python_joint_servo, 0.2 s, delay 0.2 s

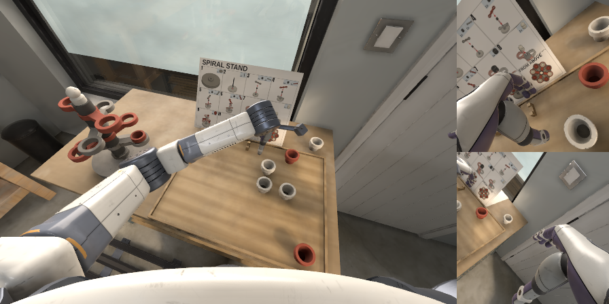R joints -49 68 96 130 96 -99 19, 304 -450 349, 0 0 -100, 100 0 0, 96, tips 15 -12 123, 21 106 124, 4 106 125, -13 107 122, -28 104 102. L joints 58 0 -67 88 25 -89 55, 549 -124 106, -2 2 -100, -96 27 2, 69, tips 15 -5 125, 24 -89 126, 7 -88 125, -10 -40 65, -21 -39 59. Torso joints 689. Base. Head 0 52. Camera 125 0 594, 62 0 -79, 0 -100 0
right.servo_j([-0.850, 1.187, 1.682, 2.277, 1.667, -1.727, 0.328])
right.gripper.move(0.096)
right.move_thumb(0.015, -0.012, 0.123)
right.move_index(0.021, 0.106, 0.124)
right.move_middle(0.004, 0.106, 0.125)
right.move_ring(-0.013, 0.107, 0.122)
right.move_little(-0.028, 0.104, 0.102)
left.servo_j([1.011, 0.007, -1.170, 1.538, 0.433, -1.550, 0.954])
left.gripper.move(0.069)
left.move_thumb(0.015, -0.005, 0.125)
left.move_index(0.024, -0.089, 0.126)
left.move_middle(0.007, -0.088, 0.125)
left.move_ring(-0.010, -0.040, 0.065)
left.move_little(-0.021, -0.039, 0.059)
torso.move(0.689)
base.move(0.000, 0.000, 0.000)
head.move(0.000, 0.908)

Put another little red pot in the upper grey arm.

right.servo_j([-0.850, 1.187, 1.684, 2.277, 1.668, -1.728, 0.328])
left.servo_j([1.147, -0.168, -1.338, 1.290, 0.580, -1.307, 1.132])
left.move_middle(0.007, -0.089, 0.125)
left.move_little(-0.021, -0.040, 0.059)
